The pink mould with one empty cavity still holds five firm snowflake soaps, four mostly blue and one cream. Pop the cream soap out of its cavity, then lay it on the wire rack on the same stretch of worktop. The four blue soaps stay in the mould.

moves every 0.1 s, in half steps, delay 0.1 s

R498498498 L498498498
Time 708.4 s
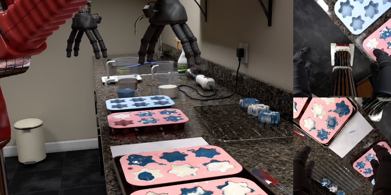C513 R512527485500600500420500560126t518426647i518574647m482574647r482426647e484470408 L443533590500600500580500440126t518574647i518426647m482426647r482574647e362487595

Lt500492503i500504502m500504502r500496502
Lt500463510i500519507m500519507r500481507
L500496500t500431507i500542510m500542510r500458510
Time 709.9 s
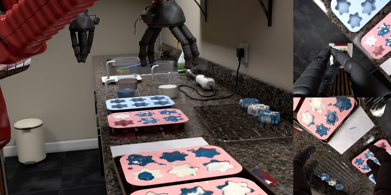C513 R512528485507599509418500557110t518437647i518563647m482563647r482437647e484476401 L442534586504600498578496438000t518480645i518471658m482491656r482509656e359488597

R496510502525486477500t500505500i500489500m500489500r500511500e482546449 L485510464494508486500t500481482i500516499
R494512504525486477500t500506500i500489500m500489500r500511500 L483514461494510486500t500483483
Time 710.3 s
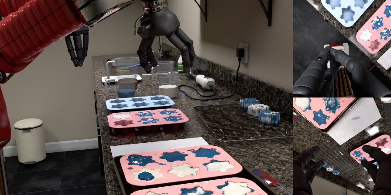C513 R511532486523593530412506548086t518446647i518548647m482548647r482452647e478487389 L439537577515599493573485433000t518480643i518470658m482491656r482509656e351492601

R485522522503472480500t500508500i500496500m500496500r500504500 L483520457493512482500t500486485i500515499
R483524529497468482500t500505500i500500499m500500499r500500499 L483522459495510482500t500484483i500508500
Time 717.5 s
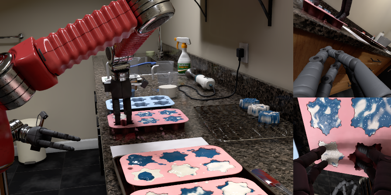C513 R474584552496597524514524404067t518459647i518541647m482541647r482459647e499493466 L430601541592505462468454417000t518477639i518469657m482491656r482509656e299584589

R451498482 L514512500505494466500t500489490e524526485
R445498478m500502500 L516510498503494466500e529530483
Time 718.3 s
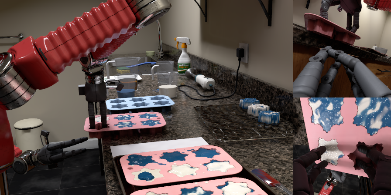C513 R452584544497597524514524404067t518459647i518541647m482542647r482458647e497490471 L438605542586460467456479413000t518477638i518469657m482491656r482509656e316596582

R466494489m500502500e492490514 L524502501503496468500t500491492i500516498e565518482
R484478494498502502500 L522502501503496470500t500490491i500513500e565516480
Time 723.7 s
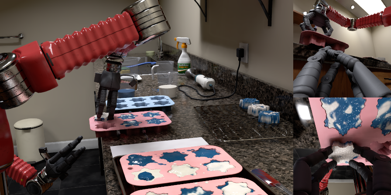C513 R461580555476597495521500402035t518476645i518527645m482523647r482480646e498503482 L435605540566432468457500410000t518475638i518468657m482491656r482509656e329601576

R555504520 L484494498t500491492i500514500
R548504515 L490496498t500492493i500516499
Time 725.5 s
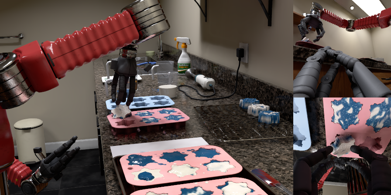C513 R474570560483599497537503407042t518471647i518529647m482529646r482471647e498500481 L431604539566432468456500410000t518475637i518468657m482491656r482509656e326600577

R496494494514472486500t500489500i500512500m500512500r500488500 Lt500492493i500514499
R496496492514472484500t500489500i500512500m500512500r500488500 Lt500493494i500516498
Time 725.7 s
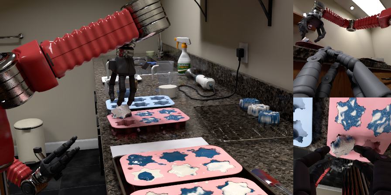C513 R474570560487599500544505410052t518466647i518534647m482534646r482466647e498499480 L431604539566432468456500410000t518475637i518468657m482491656r482509656e326600577

R496498490516470485500t500492500m500509500e509500474 Li500513499
R496498490516470485500 Lt500492493
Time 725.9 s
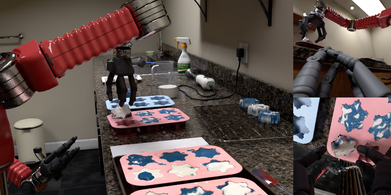C513 R474570559492600504554507416067t518458647i518541647m482541647r482459647e498498478 L431605539566432468456500410000t518475637i518468657m482491656r482509656e326600577

R496500490514470484500 Li500516498
R496500492514472486500 Li500513499
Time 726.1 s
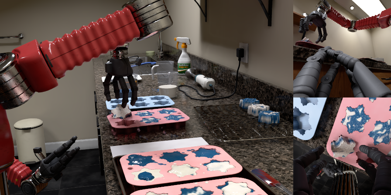C513 R474570558499599511565509425075t518454647i518545647m482545646r482455647e500498474 L431605539566432468456500410000t518475637i518468657m482491656r482509656e326600577

R496502492514470486500 Lt500490491
R498502492516470485500 Lt500493493i500516499
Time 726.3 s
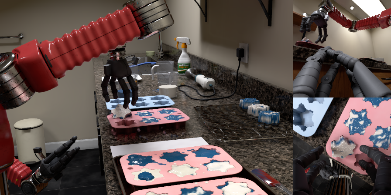C513 R474570558501599515572509431075t518454647i518545647m482546646r482455647e500498473 L431604539566432468456500410000t518475637i518468656m482491656r482509656e326600577

R498504492516470485500 Lt500493494i500513499
R496504494514472486500 Lt500492493i500514499
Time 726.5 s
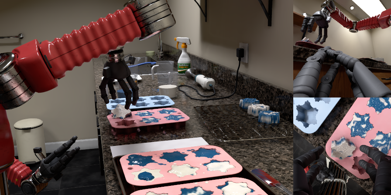C513 R474570557505598521579509440075t518454647i518545647m482546646r482455647e501498470 L431604539566432468456500410000t518474637i518467657m482491656r482509656e326600577

R498506494514472486500e503496478 Lt500492493i500516498
R498508496514472484500 Lt500493494i500514499
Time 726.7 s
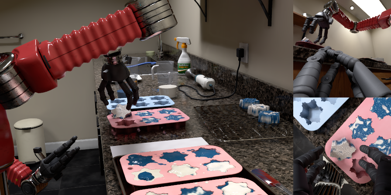C513 R474571557507596527586508449075t518454647i518545647m482546646r482455647e501498467 L431604539566432468456500410000t518475637i518468657m482491656r482509656e326600577

R498508498514472484500 Lt500492493i500516498
R500518502512478488500 Li500513499
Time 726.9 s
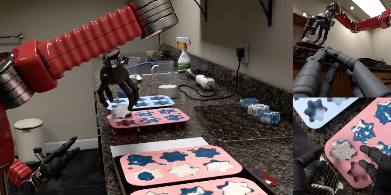C513 R474572557510594533591505459075t518454647i518545647m482546646r482455647e502497465 L431604539566432468456500410000t518475637i518468657m482491656r482509656e326600577

R504530506506488494500
R504532508 Lt500494495i500516498
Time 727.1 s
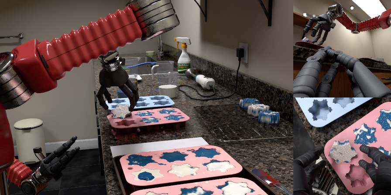C513 R474574557511592538594502467075t518454647i518545647m482546646r482455647e502499464 L431604539566432468456500410000t518475637i518468657m482491656r482509656e326600577

R502524510 Lt500493494i500513499
R500512506 Li500513499
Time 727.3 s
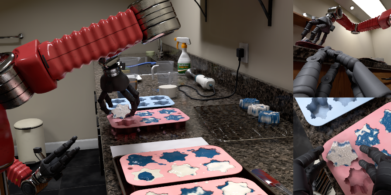C513 R474578558511591539595502469075t518454647i518545647m482546646r482455647e503500465 L431605539566432468456500410000t518475637i518468657m482491656r482509656e326600577

R500504502 Lt500492493i500516498
R500502500 Lt500493493i500513499
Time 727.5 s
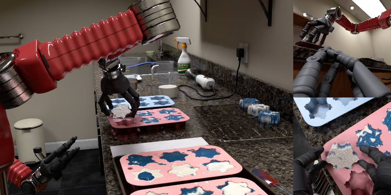C513 R474579559511592539595502469075t518454647i518545647m482546646r482455647e503500466 L431604539566432468456500410000t518475637i518468657m482491656r482509656e326600577

Li500514500
Ri500499500m500498501r500501500 Lt500492492i500513500
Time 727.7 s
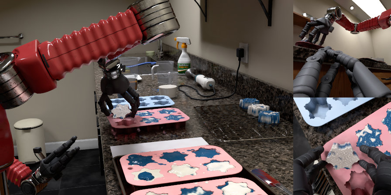C513 R474579559512592539595501469075t518454647i518545647m482546646r482455647e503500466 L431604539566432468456500410000t518475637i518468656m482491656r482509656e326600577

R500500500t500504500i500496500m500495501r500504500
R500498500t500507500i500492500m500492501r500507500 Lt500493494i500514499
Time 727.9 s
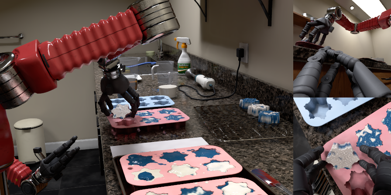C513 R474579559512592539595501469075t518454647i518545647m482546646r482455647e503500466 L431604539566432468456500410000t518475637i518467657m482491656r482509656e326600577

Rt500510500i500490500m500488500r500510500
R500498500502500502500t500511500i500489500m500488500r500511500 Lt500492494
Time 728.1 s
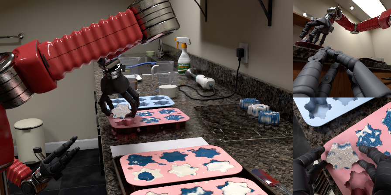C513 R474579559512592538595501469068t518458647i518542647m482545647r482458647e502500466 L431604539566432468456500410000t518475637i518467657m482491656r482509656e326600577

Rt500511500i500489500m500488500r500512500 Li500514498
Rt500511500i500488500m500488500r500500499 Lt500493494
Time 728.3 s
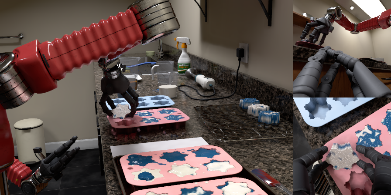C513 R475579559511591539595502469051t518466647i518534647m482538647r482465647e503500466 L431604539566432468456500410000t518475638i518467657m482491656r482509656e326600577

Rt500511500i500489500m500488500r500497500 Lt500492493i500515498
Rt500506500i500495500m500488500 Li500516498
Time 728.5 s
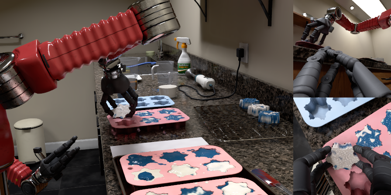C513 R475579559511591539595502469041t518472647i518529647m482536647r482469647e503500466 L431604539566432468456500410000t518474637i518467657m482491656r482509656e326600577

Rt500504498i500495498m500495499r500507499 Lt500494494i500514499
Rt500508497i500488496m500488497r500515497 Li500517498
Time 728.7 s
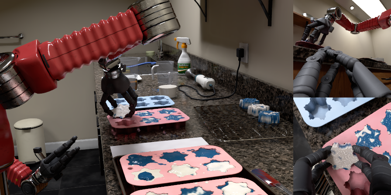C513 R475579559511591539595502469038t518474648i518528648m482535647r482465647e503500466 L431604539566432468456500410000t518474637i518468656m482491656r482509656e326600577

Rt500509497i500486496m500487497r500516497 Li500514499
Rt500509497i500485496m500485497 Li500513500
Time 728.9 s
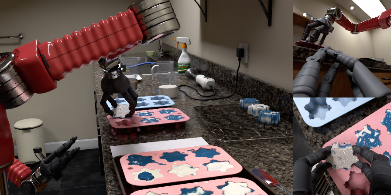C513 R475579559511591539595502469037t518474647i518527647m482534647r482471646e503500466 L431604539566432468456500410000t518475637i518468656m482491656r482509656e326600577

Rt500510497i500484495 Lt500493493
Rt500508498i500486496m500495499r500508499 Li500516499
